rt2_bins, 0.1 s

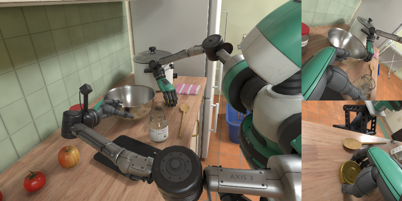R 321 -551 14, -1 0 -100, -56 83 0, 59, tips 15 11 124, 21 85 125, 4 85 125, -13 78 122, -28 82 109. L 502 -178 178, -83 -44 -36, -47 88 0, 96, tips 15 12 123, 21 -106 124, 4 -106 125, -12 -107 121, -28 -104 102. Camera 365 471 525, 5 -90 -44, -100 -3 -6

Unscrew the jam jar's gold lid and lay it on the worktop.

0 128 128 128 128 128 128 137 128 128 128 128 128 128 128 128 128 128 128 128 128 128 128 128 128 128 128 128 128 9 128 128 128 126 128 128 128 145 124 128 142 129 129 135 131
